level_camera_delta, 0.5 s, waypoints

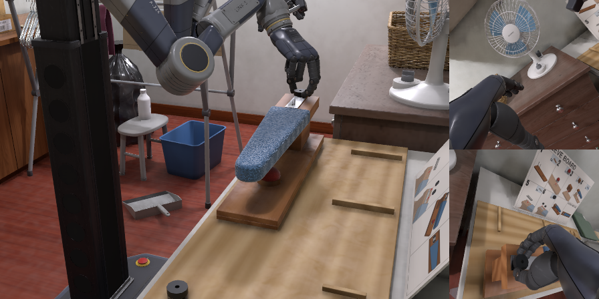R 169 331 1129, 0 100 0, 64 0 -77, 23, tips 15 27 124, 24 64 126, 6 66 126, -10 42 56, -22 42 51. L 153 235 1477, 32 94 -12, -88 34 34, 96, tips 15 12 123, 21 -106 124, 4 -106 125, -13 -107 122, -28 -104 102. Base. Camera 477, 0 39 92, 100 1 0

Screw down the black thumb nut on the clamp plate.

R500501500500417500510t500496500i500505500m500505500r500500500l501499501 L500500500500500500500 B500500500
